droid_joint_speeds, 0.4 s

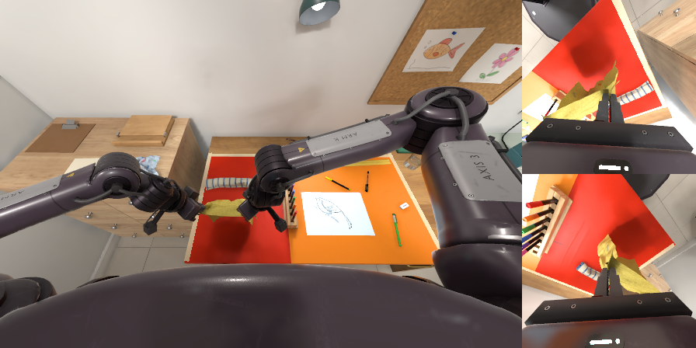R joints 91 18 -108 120 -63 -22 143, 359 34 980, 22 22 -95, -70 71 0, 2. L joints 52 75 -69 135 -66 -23 101, 359 204 980, 24 -20 -95, 64 77 0, 2. Torso joints 829. Base. Head 0 56. Camera 127 2 1528, 56 0 -83, 0 -100 0

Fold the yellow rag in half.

[-0.05, -0.07, -0.02, 0.13, -0.06, -0.13, 0.19, 1.00, -0.07, 0.12, -0.02, 0.18, 0.03, -0.06, 0.04, 1.00, 0.000, 0.000, 0.000, 0.000, 0.00, 0.00]
